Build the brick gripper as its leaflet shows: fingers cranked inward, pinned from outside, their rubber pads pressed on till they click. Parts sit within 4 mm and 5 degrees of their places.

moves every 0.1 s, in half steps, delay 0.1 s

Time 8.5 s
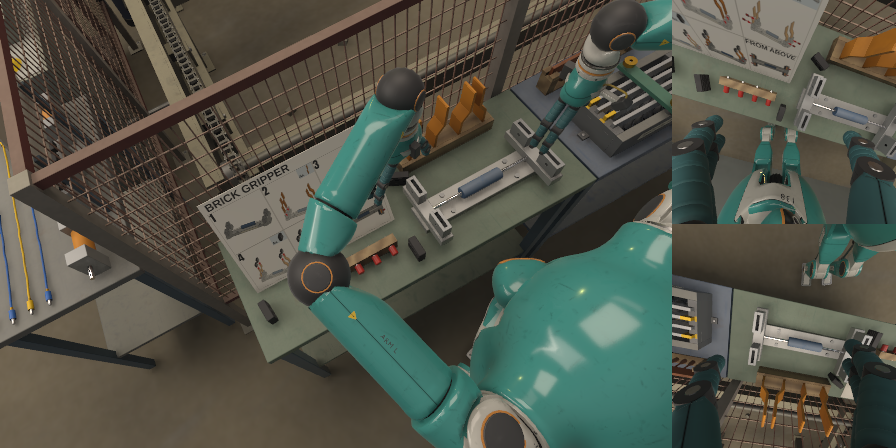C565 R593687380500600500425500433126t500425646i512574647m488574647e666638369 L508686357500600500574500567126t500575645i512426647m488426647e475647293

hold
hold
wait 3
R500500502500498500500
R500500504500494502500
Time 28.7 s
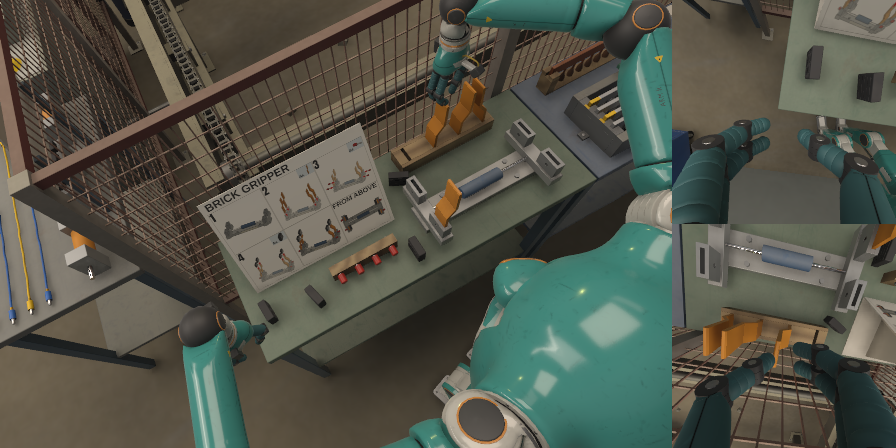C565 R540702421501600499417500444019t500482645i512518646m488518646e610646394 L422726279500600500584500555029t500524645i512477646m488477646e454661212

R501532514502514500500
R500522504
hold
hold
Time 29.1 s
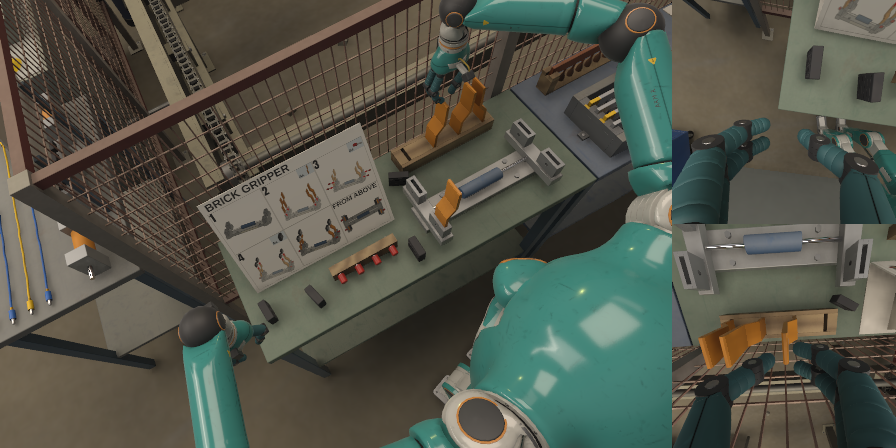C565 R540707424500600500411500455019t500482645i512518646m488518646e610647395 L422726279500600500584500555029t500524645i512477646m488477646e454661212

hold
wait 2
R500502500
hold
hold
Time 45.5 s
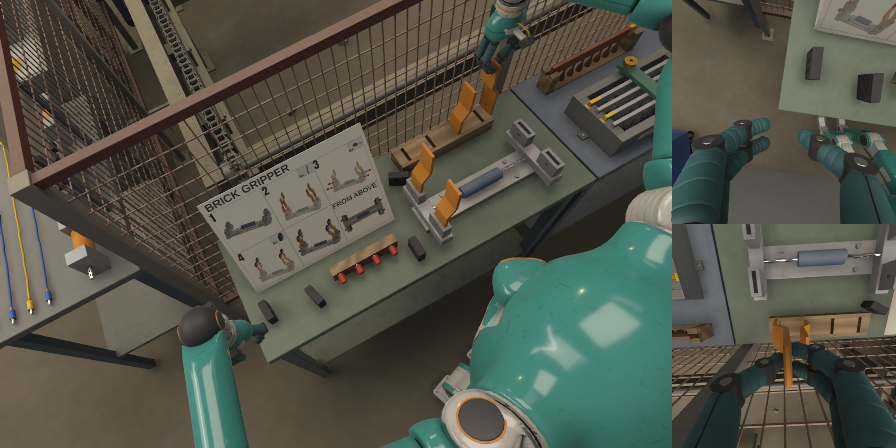C565 R571694429500600500411500454002t500494644i512513645m488513646e636643391 L422726280500600500584500555029t500524645i512477646m488477646e454661212

R559462422
R559466420498502500500
R559472418
R561480418498500500500
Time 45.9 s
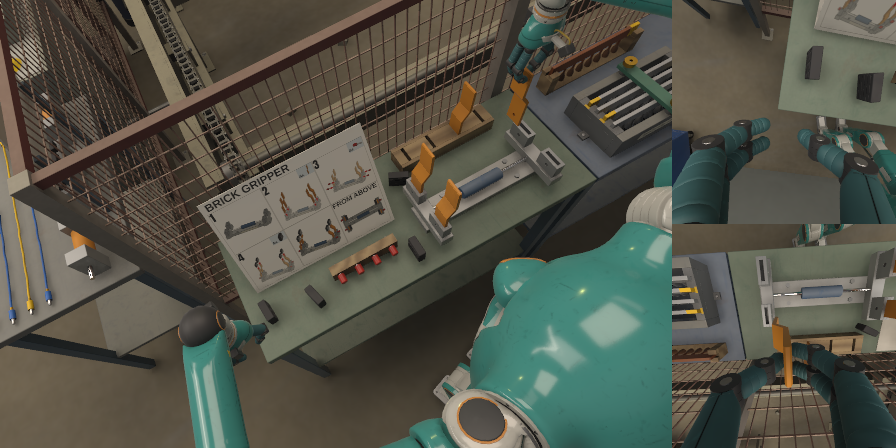C565 R585687412500600500411500455002t500494644i512513645m488513646e653643384 L422726280500600500584500555029t500524645i512477646m488477646e454661212

R561486418
R559492420
R551496430
R542498441
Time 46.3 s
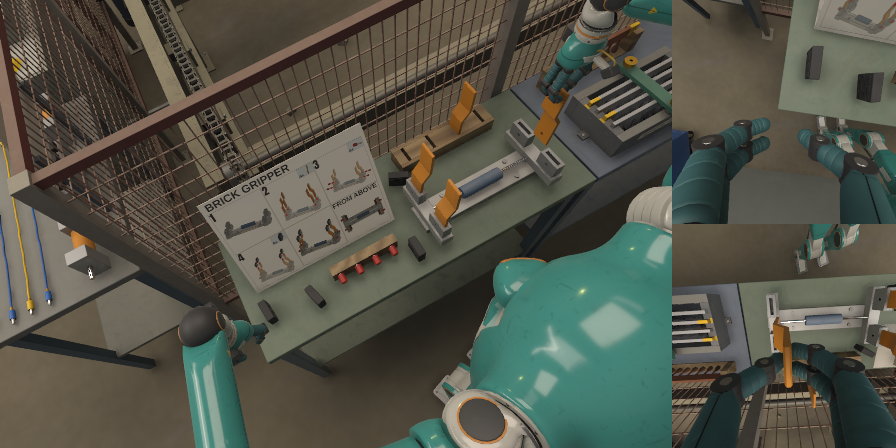C565 R597685395500600500411500455002t500494644i512513645m488513646e668647375 L422726279500600500584500555029t500524645i512477646m488477646e454661212

R531502458
R520506473
R511512485
R504516494
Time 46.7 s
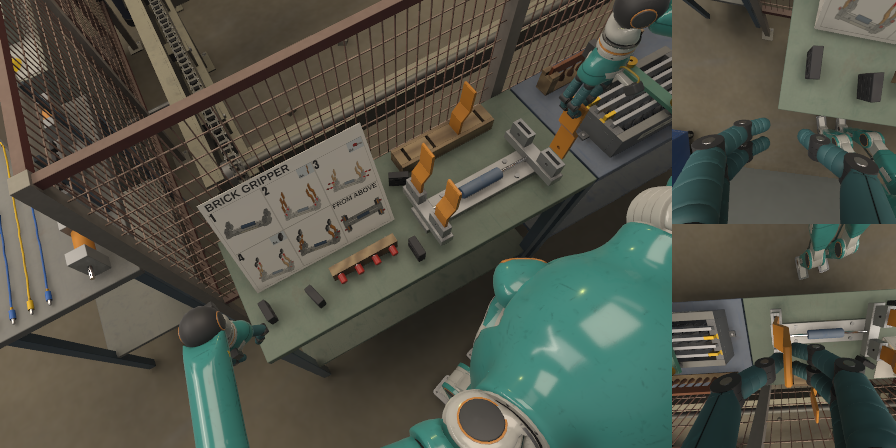C565 R603688388500600500411500455002t500494644i512513645m488513646e673650371 L422726279500600500584500555029t500524645i512477646m488477646e454661212

R500514500
R500510500
R500506500
R500504500e500506502
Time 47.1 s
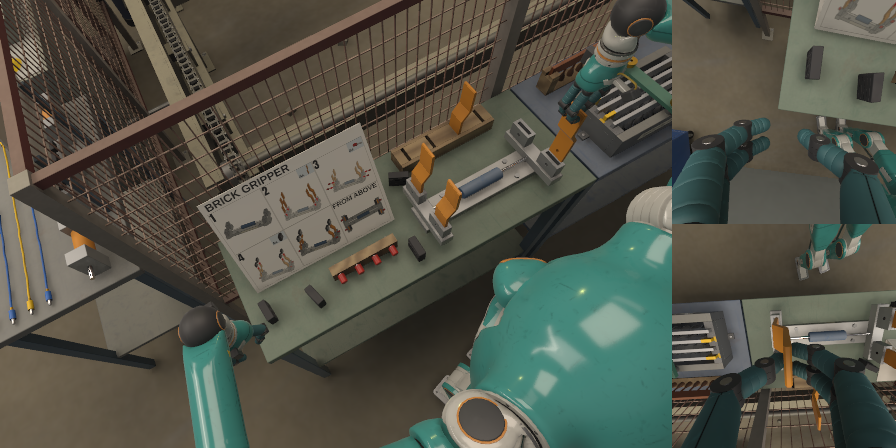C565 R603691388500600500411500455002t500494644i512513645m488513646e674650370 L422726280500600500584500555029t500524645i512477646m488477646e454661212

R500504500e500508502
R500504500
R500502498t500522486i500481491
hold
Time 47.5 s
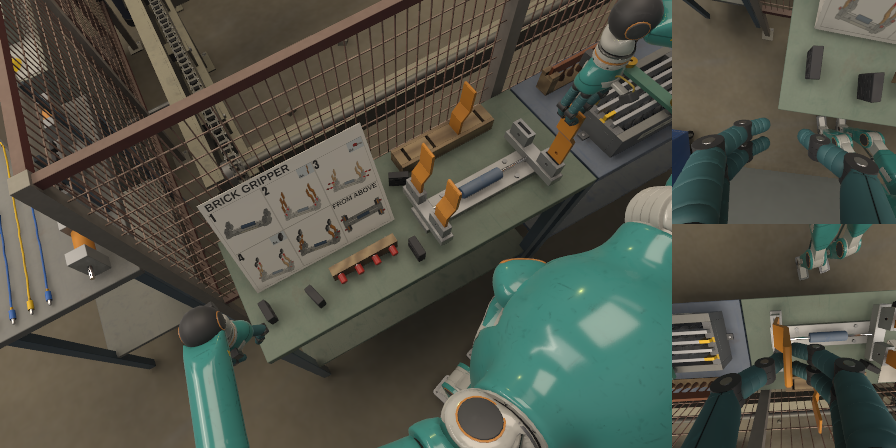C565 R603692388500600500411500455002t500494644i512513645m488513646e674651371 L422726280500600500584500555029t500524645i512477646m488477646e454661212

hold
hold
hold
hold
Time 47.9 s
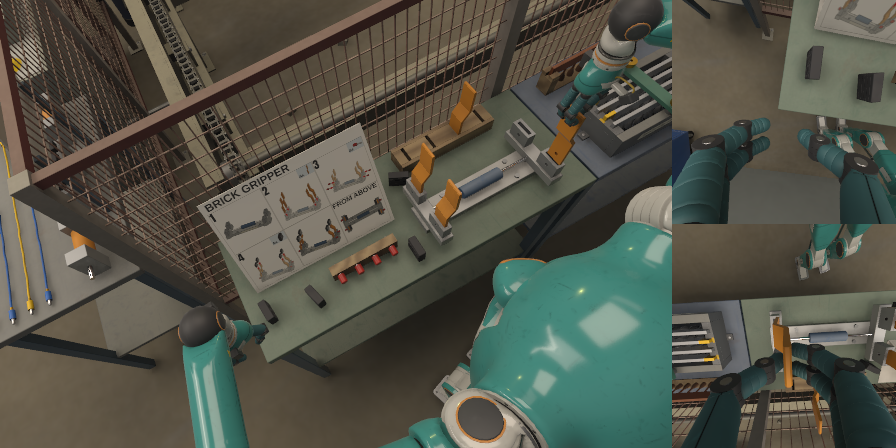C565 R603692388500600500411500455002t500494644i512513645m488513646e674651371 L422726280500600500584500555029t500524645i512477646m488477646e454661212

hold
R500498500
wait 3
R500498502
R502502504
R502504506
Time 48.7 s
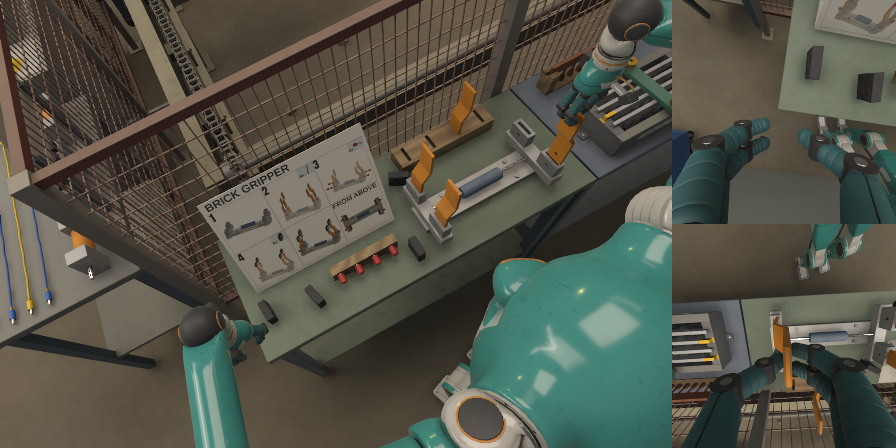C565 R603693389500600500411500455002t500494644i512513645m488513646e674651371 L422726280500600500584500555029t500524645i512477646m488477646e454661212

R503504508
R503504508
R502504506
R502506504
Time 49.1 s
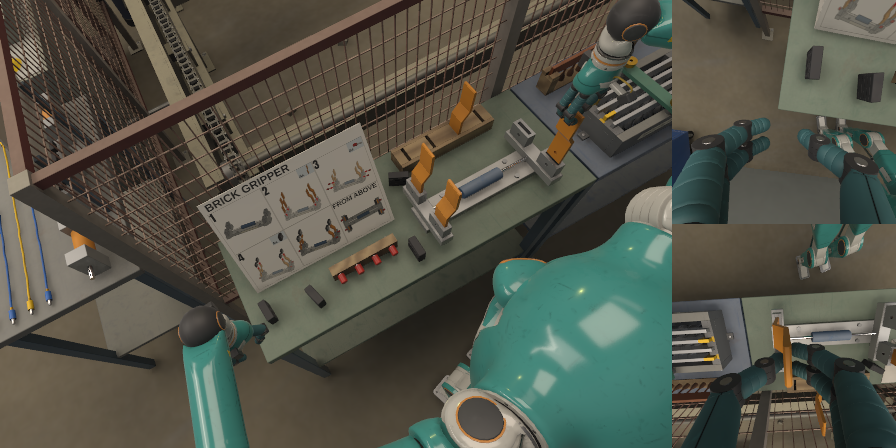C565 R603695390500600499411500455002t500494644i512513645m488513646e674651370 L422726280500600500584500555029t500524645i512477646m488477646e454661212

R502508502
R500508500
R500508498
R500508498
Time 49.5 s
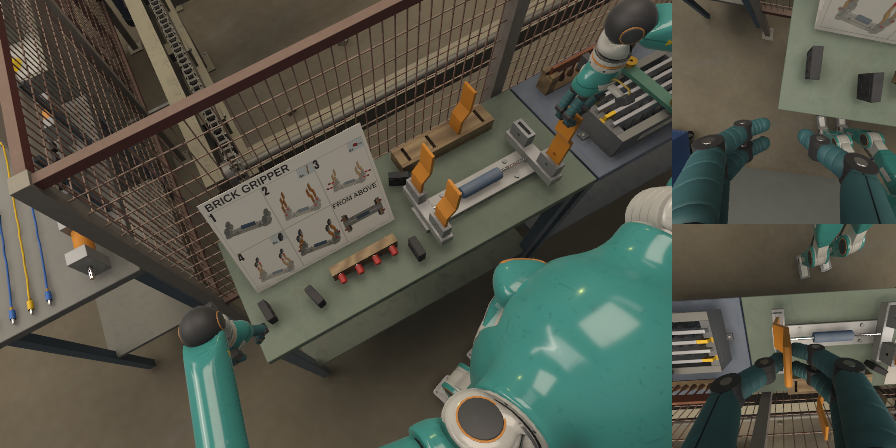C565 R604697391500600499411500455002t500494644i512513645m488513646e675652370 L422726280500600500584500555029t500524645i512477646m488477646e454661212

R500508498
R498508498
R498508500
R500506500
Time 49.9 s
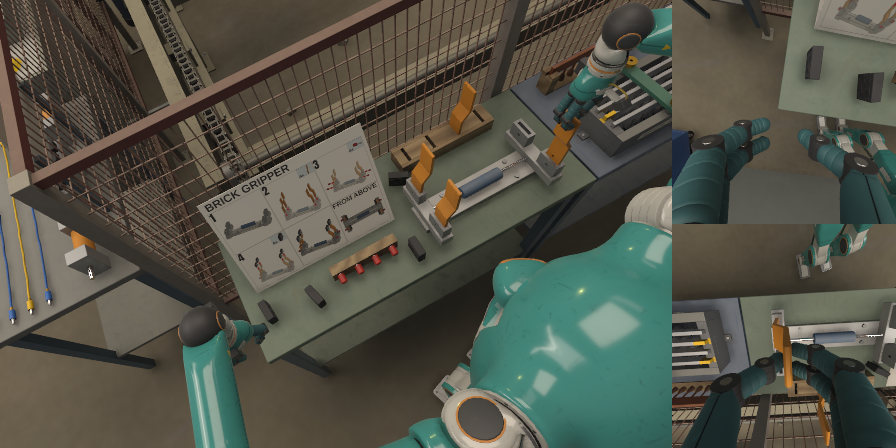C565 R603700391500600499411500455002t500494644i512513645m488513646e675652370 L422726280500600500584500555029t500524645i512477646m488477646e454661212

R502506500
R502508500
R500508500
R500508500
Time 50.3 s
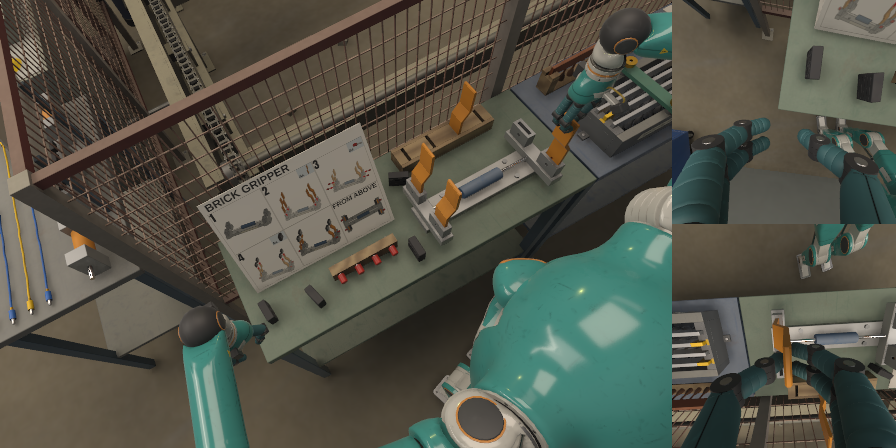C565 R604702391500600499411500455002t500494644i512513645m488513646e675652369 L422726280500600500584500555029t500524645i512477646m488477646e454661212

R502508500
R502508500
R502508500
R500508500
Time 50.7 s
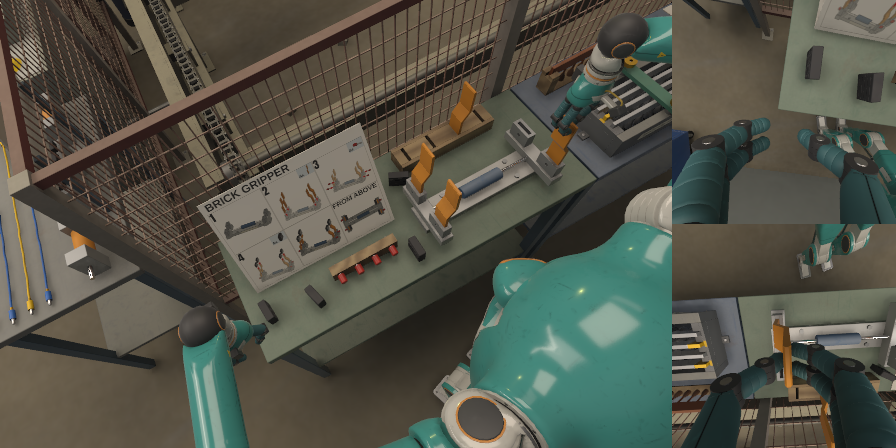C565 R604704391500600499411500455002t500494644i512513645m488513646e676652369 L422726280500600500584500555029t500524645i512477646m488477646e454661212

R500508500
R502508500
R502508500t500521487
hold
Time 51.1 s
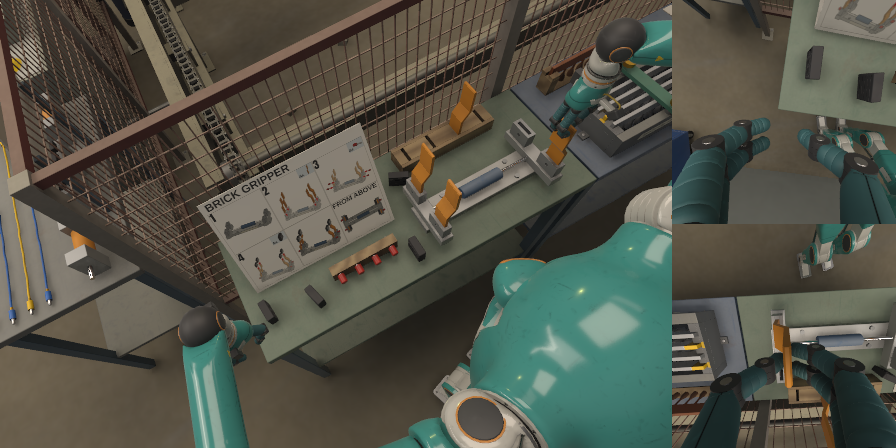C565 R604707391500600499411499455002t500494644i512513645m488513646e676653369 L422726279500600500584500555029t500524645i512477646m488477646e454661212

hold
hold
R500498500
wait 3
R500496500
hold
hold
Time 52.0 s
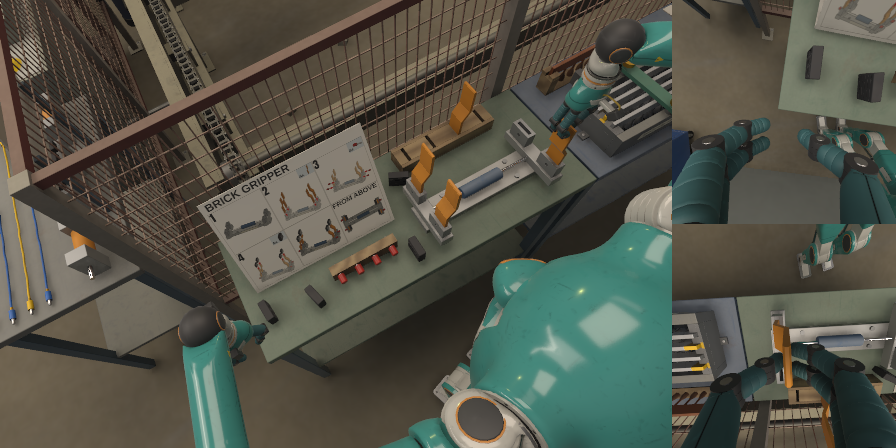C565 R604707391500600499411500455002t500494644i512513645m488513646e676653369 L422726280500600500584500555029t500524645i512477646m488477646e454661212

hold
R500500500t500519489i500482492m500482492
Rt500509496i500492497m500491497
Rt500499500i500501500m500501500
Rt500498500i500502500m500502500
Rt500497500i500503500m500503500
Rt500497500i500504500m500504500
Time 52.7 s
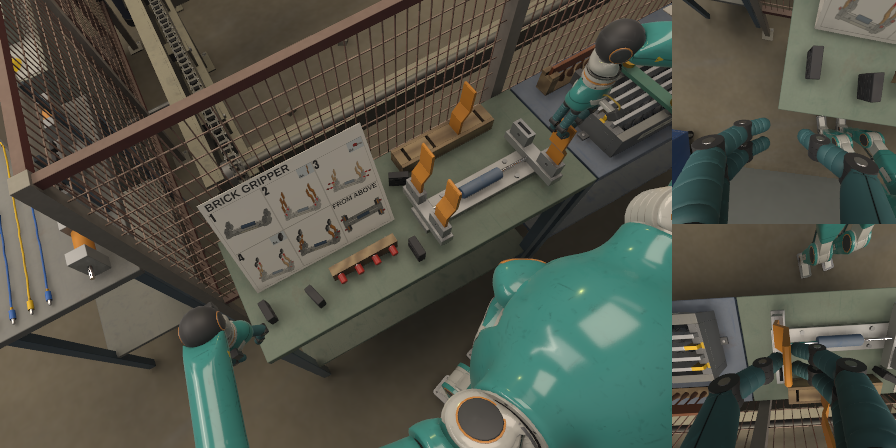C565 R604707391500600499411500455007t500491645i512515646m488515646e676652369 L422726279500600500584500555029t500524645i512477646m488477646e454661212

Rt500490500i500506500m500506500
Ri500506500
Ri500505501
Rt500496501
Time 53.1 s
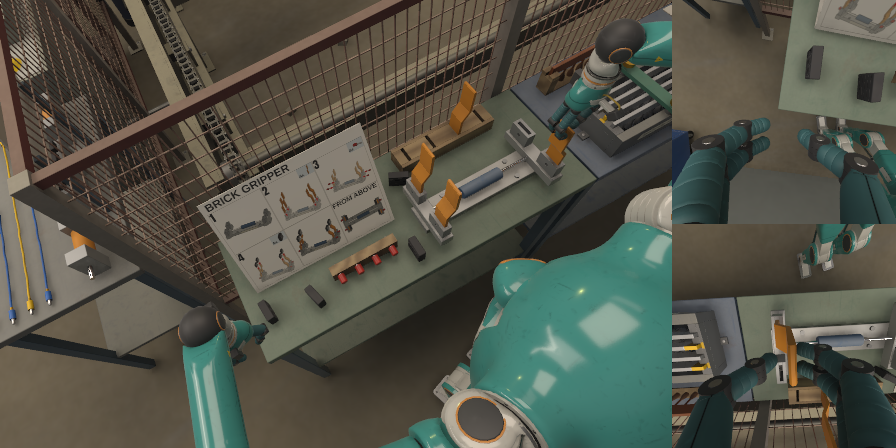C565 R604707391500600499411500455022t500482645i512521646m488521646e676652369 L422726279500600500584500555029t500524645i512477646m488477646e454661212

Ri500500501m500499500
Ri500497500m500498500
Ri500496500
Rm500498500
hold
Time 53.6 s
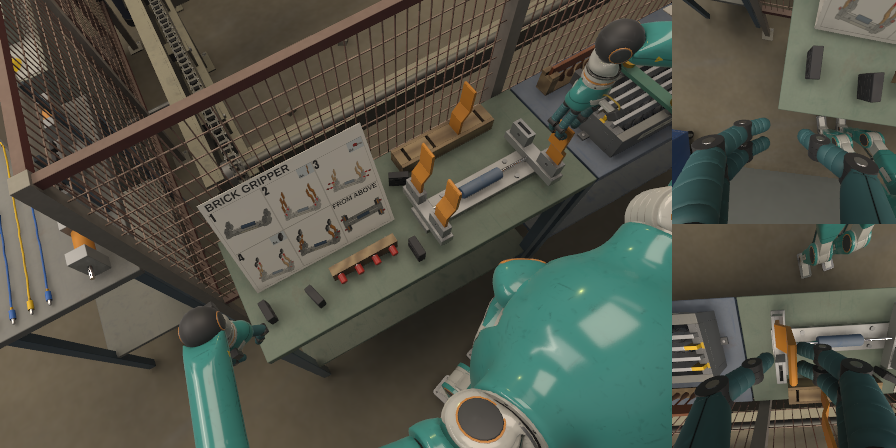C565 R604707391500600499411500455023t500480646i512520646m488520646e676652369 L422726279500600500584500555029t500524645i512477646m488477646e454661212

hold
R498488500
R496470502
R481456515
R460450533t500501500i500499500m500499500
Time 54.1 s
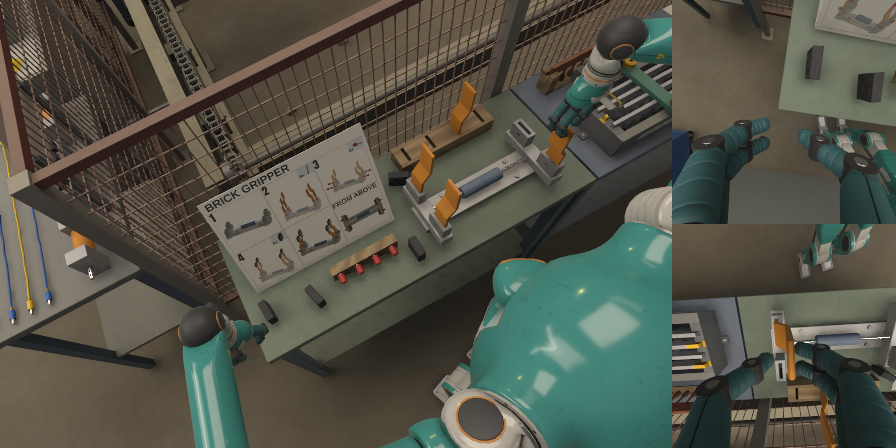C565 R603702391500600500411500455022t500480646i512519647m488519646e674651371 L422726279500600500584500555029t500524645i512477646m488477646e454661212

R443462550
R432482565
R429500571502498500500
R431510573
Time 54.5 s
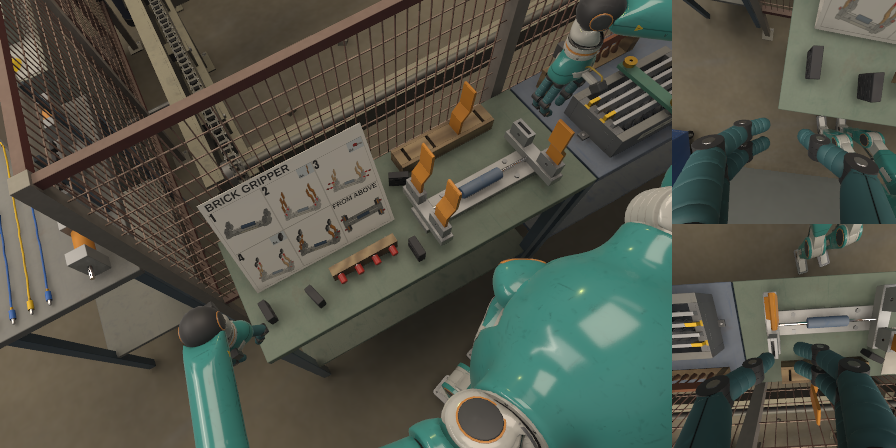C565 R590696403500600499411500455020t500481646i512518647m488518646e659647382 L422726279500600500584500555029t500524645i512477646m488477646e454661212

R431514573e422488539
R431516571
R429516571
R429518573
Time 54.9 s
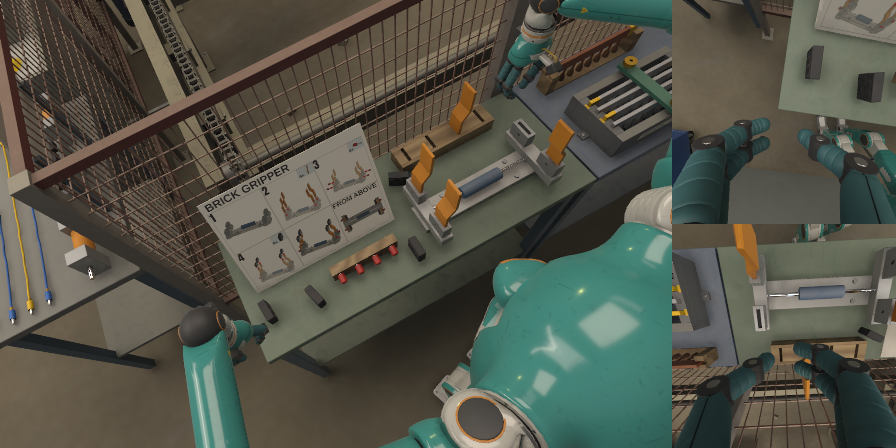C565 R574699419500600499411500454020t500481646i512518647m488518646e641645390 L422726279500600500584500555029t500524645i512477646m488477646e454661212

R435520571
R440520564
R459526543
R481534519504500500500
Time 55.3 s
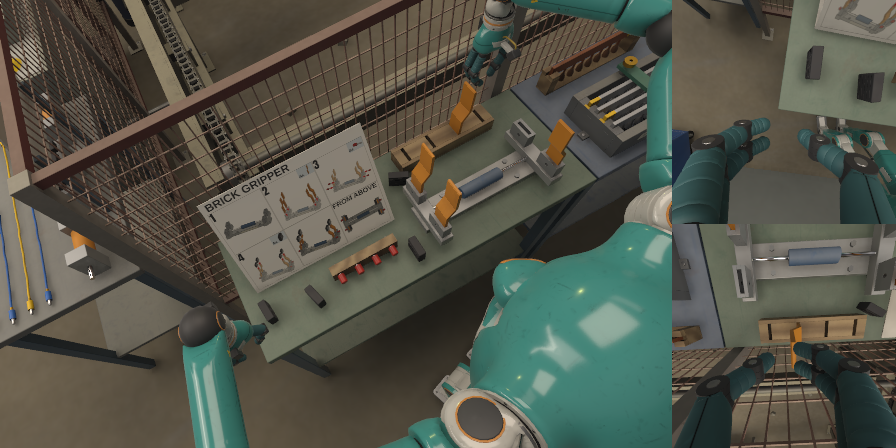C565 R561702431500600499411500454020t500481646i512518647m488518646e626647394 L422726279500600500584500555029t500524645i512477646m488477646e454661212

R496526506
R500512500
hold
hold
